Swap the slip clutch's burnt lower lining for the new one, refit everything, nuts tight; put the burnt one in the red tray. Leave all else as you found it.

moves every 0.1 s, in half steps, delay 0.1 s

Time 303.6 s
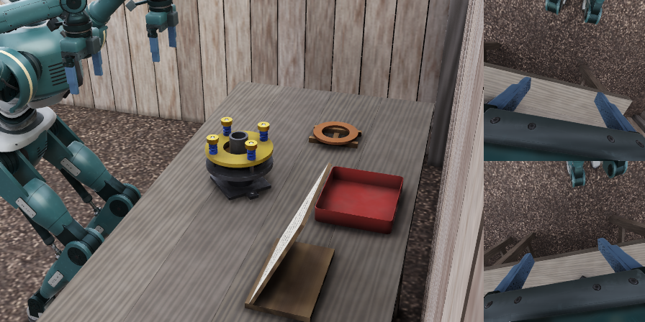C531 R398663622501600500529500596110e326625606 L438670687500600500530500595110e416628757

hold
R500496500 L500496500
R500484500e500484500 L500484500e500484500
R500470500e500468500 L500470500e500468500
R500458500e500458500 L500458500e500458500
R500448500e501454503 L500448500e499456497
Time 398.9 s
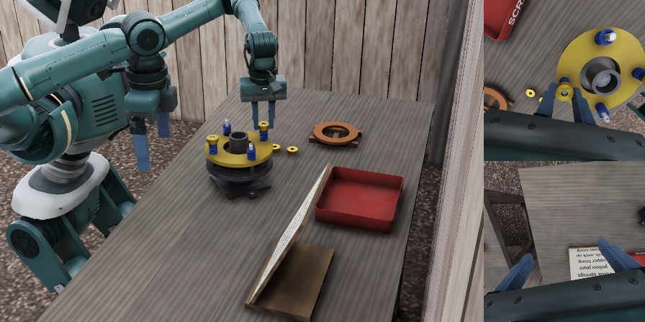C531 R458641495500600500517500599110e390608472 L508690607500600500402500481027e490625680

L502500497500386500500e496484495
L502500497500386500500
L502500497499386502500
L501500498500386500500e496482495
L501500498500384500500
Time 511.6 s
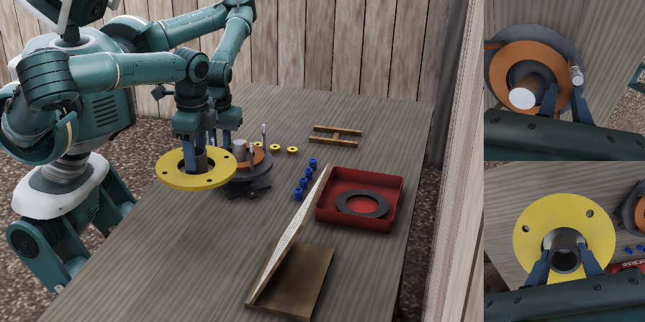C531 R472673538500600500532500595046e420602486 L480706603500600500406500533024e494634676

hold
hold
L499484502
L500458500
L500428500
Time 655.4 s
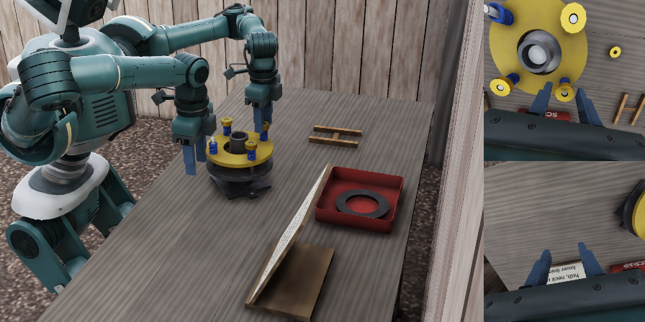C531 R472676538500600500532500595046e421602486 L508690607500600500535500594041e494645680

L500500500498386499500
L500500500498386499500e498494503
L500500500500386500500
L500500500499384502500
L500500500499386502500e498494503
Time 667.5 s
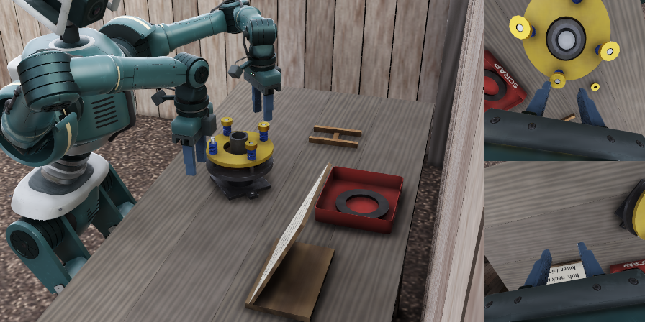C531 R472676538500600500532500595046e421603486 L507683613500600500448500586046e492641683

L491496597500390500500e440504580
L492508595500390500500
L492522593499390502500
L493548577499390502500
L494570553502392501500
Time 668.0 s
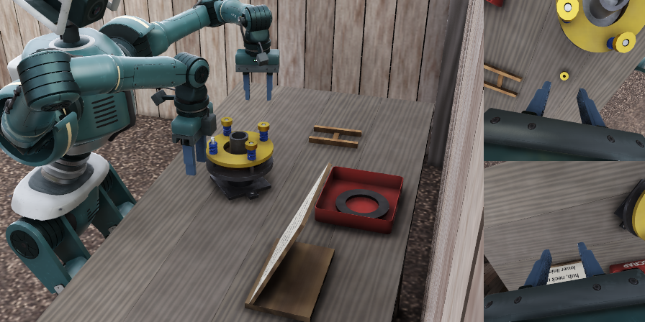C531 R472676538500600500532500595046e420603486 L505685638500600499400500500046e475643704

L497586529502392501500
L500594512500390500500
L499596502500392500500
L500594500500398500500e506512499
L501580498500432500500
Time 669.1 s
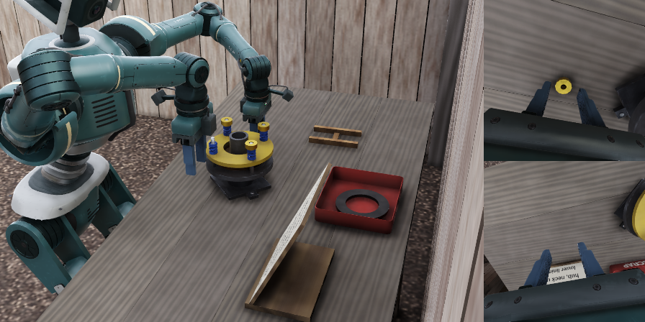C531 R472676538500600500532500595046e421602486 L505719644500600500466500406046e469652709

L499528502
L499530502
L499524502
L500514500
hold
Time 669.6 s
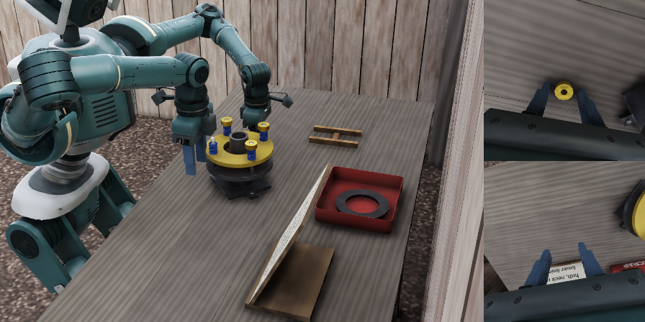C531 R472676538500600500532500595046e421602486 L504725644500600500466500406046e470653709

hold
L500498500500500500460
L500498500500500500460
L500500500500500500460
hold
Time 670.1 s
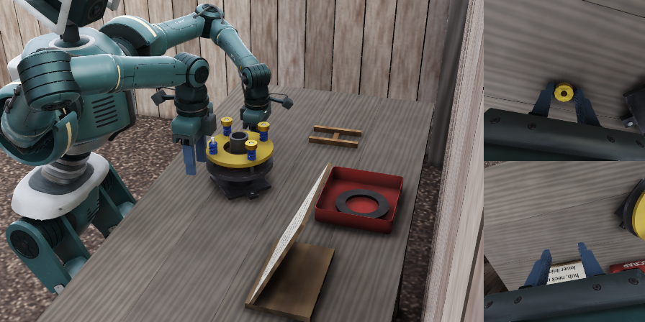C531 R472676538500600500532500595046e421602486 L505725644500600500466500406031e470653709

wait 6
L500502500
hold
hold
L500474500
L500442500500498500500
L500412500500486500500
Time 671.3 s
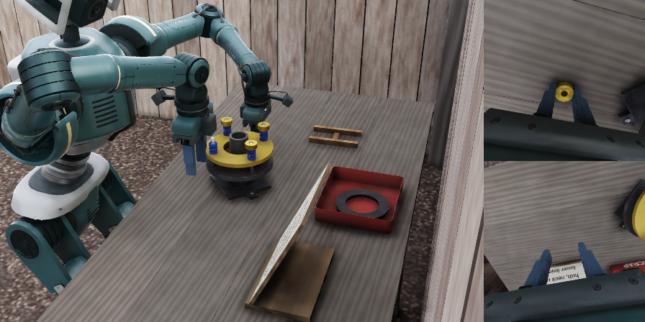C531 R472676538500600500532500595046e421602486 L505722644500600500466500406027e470653709

L500398500500474500500
L500394500500466500500
L498394499500462500500
L494398491500460500500e509470489
L490402479502460501500e523472484
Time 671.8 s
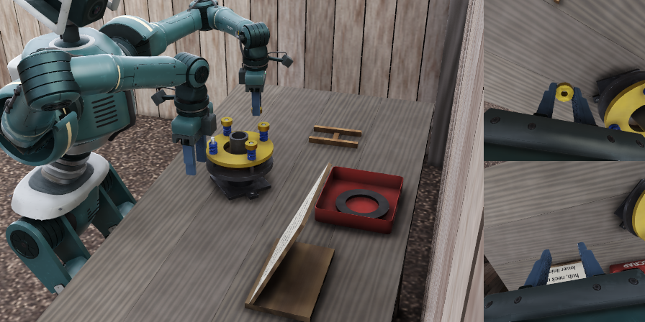C531 R472676538500600500532500595046e421602486 L504694644501600499493499400027e468648710

L478422454501460503500e536472471
L462448430499462502500
L455472413500460500500
L452490406500460500500
L450500405499460502500
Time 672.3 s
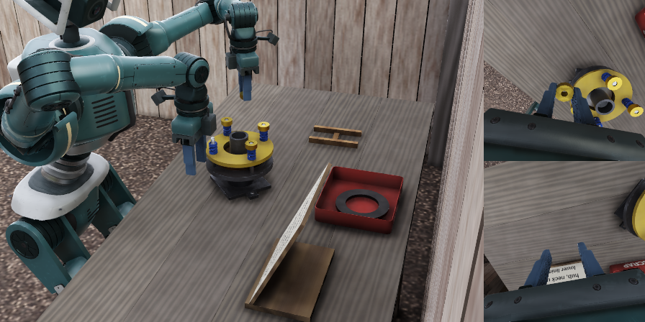C531 R472676538500600500532500595046e421603486 L496679627500600500529500404027e478640701

L450500405499460502500
L450500405500460500500e551464416
L452502406500458500500
L452506409497460501500
L457512416497462501500
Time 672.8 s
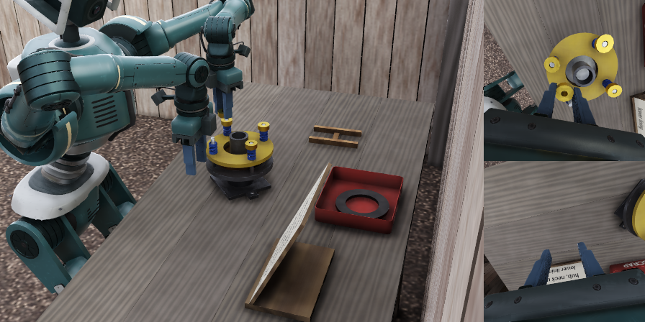C531 R472676538500600500532500595046e421602486 L482679602500600501562500422027e492632679

L471522442500472500500
L485530471500484500500
L495522489
hold
hold
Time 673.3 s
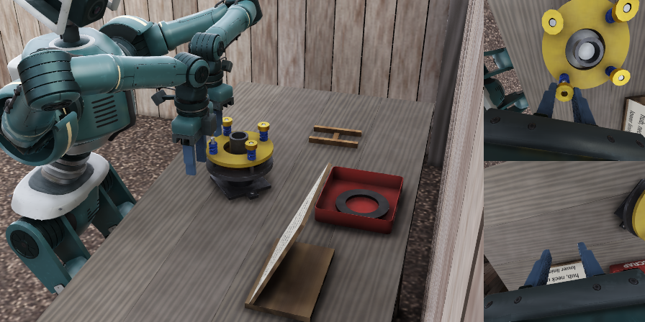C531 R472676538500600500532500595046e421602486 L476685591500600500575500433027e497630664

hold
hold
L500506500
L500510500
L500512500
L500512500
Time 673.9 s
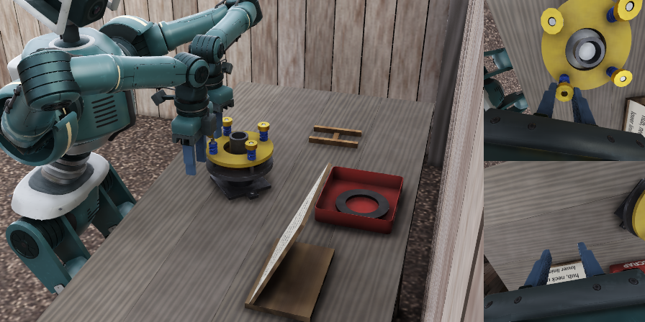C531 R472676538500600500532500595046e421602486 L476686591500600500574500433027e497631664

L500516500
L500516500
L500510500
hold
hold
L500502500499546502500
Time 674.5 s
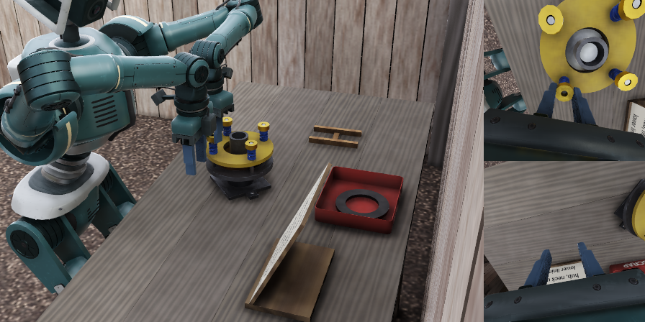C531 R472676538500600500532500595046e421602486 L476689591500600500575500433027e498633664

L500502500500594500500
L500502500500614500500e503514502
L500502500500614500500
L500502500500616500500
L500502500500616500500
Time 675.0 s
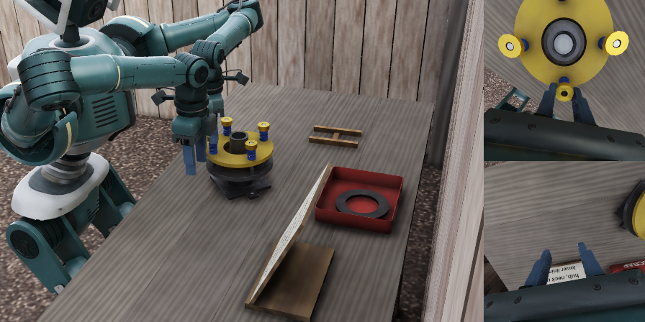C531 R472676538500600500532500595046e421602486 L476689591500600500499500400027e499637664

L500502500500616500500e503514499
L500502500500616500500
L500502500500616500500
L500502500500616500500
L500502500500614500500e501510498
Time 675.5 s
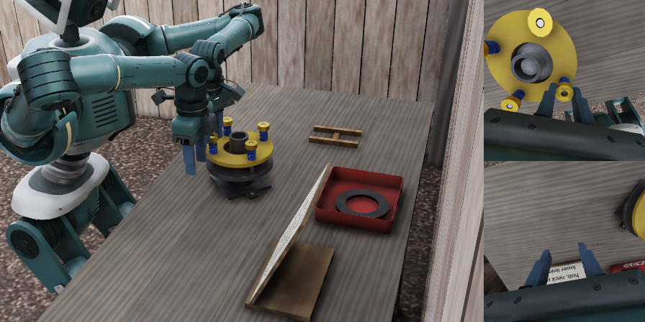C531 R472676538500600500532500595046e421602486 L477689591500600500418500443027e499640663

L500502500500614500500
L500502500500614500500
L500502500500616500500
L500502500500616500500
L500502500500614500500e501510498
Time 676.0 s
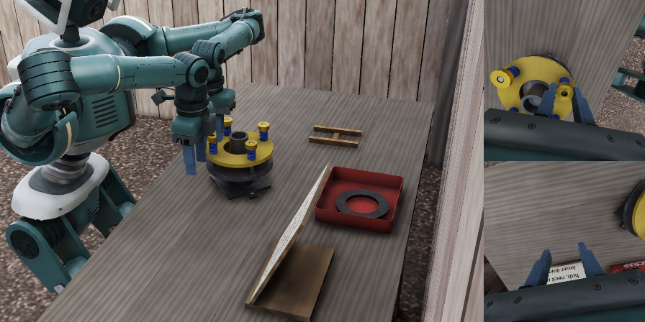C531 R472676538500600500532500595046e421602486 L477689591499600499415500553027e500644663

L500502500500614500500
L500502500500614500500
L500502500500616500500
L500502500500616500500e501510498
L500502500500614500500
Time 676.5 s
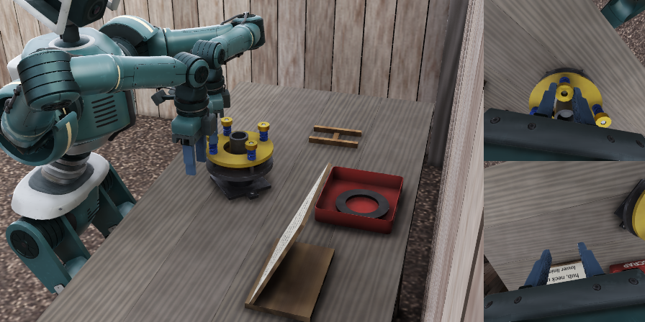C531 R472676538500600500532500595046e421602486 L477689591499600500494500600027e500646662

L500502500500614500500
L500502500500614500500
L500502500500616500500e501508498
L500502500500616500500
L500502500500608500500
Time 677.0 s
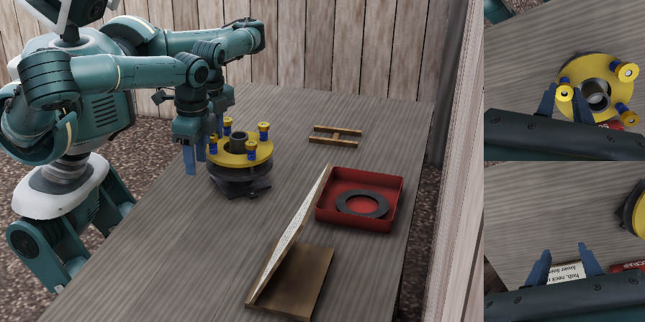C531 R472676538500600500532500595046e421602486 L477689591499600500584501554027e500649662

L500502500500568500500
hold
L500502500500504500500
hold
hold
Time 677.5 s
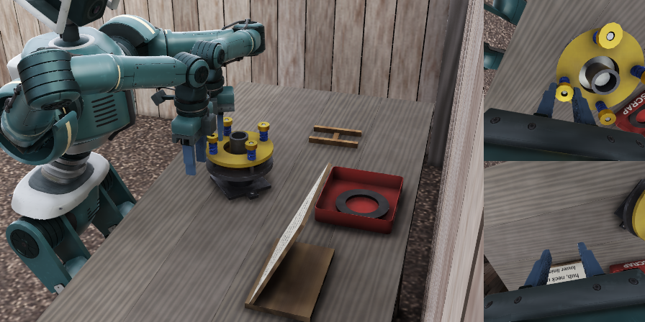C531 R472676538500600500532500595046e421602486 L477689591500600500600500505027e500650661

L500502500500500500514
hold
hold
hold
L500500500500490500500
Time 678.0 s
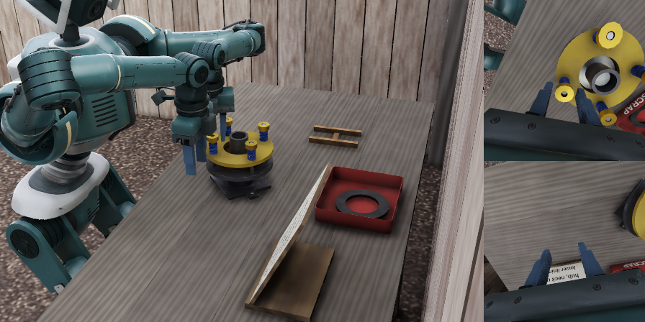C531 R472676538500600500532500595046e421602486 L477690591500600500600500505041e500650661

L500500500498452499500
L500500500498410499500e499488504
L500500500500390500500
L500500500499386502500
L500500500499386502500
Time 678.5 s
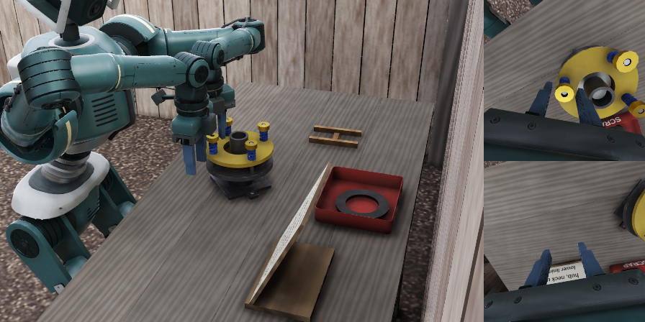C531 R472676538500600500532500595046e421602486 L476690591500600500582500557041e500649662

L500500500500386500500e499484502
L500500500500386500500
L500498500500384500500
L500498500499386502500
L500500500499386502500
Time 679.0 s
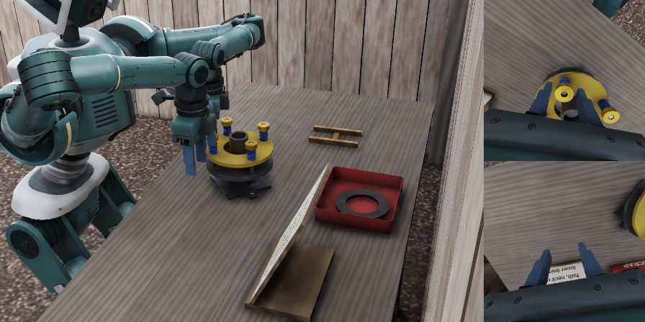C531 R472676538500600500532500595046e421602486 L476690591500600500491500600041e500646662

L500500500500386500500
L500500500500386500500e497480501
L500500500500384500500
L500500500500386500500
L500500500500386500500
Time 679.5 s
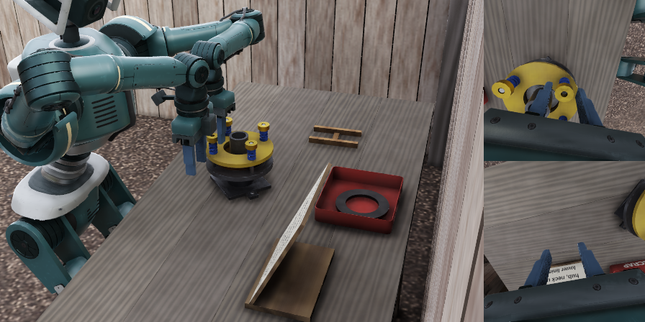C531 R472676538500600500532500595046e421603486 L476690591500600499409500541041e499642663

L500500500500386500500
L500500500499384502500
L500500500499384502500
L500500500500386500500e497482501
L500500500500386500500
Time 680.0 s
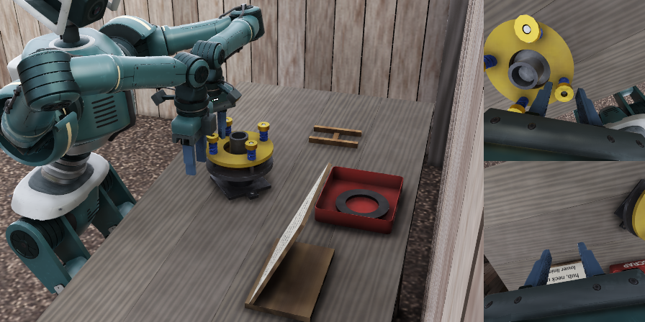C531 R472676538500600500532500595046e421602486 L476690591499600499426499432041e499639664

L500500500500386500500
L500500500500388500500
L500498500500388500500e497484501
L500500500500386500500
L500500500500384500500
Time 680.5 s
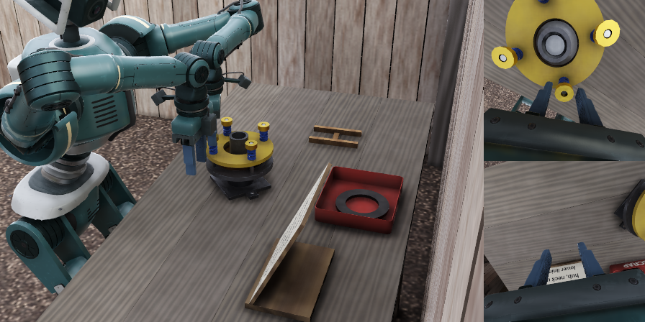C531 R472676538500600500532500595046e421602486 L476689591500600499522499402041e498635664

L500500500500394500482e496482499
L500500500499434502500
L500500500499474502500
L500500500
L500500500500508500500
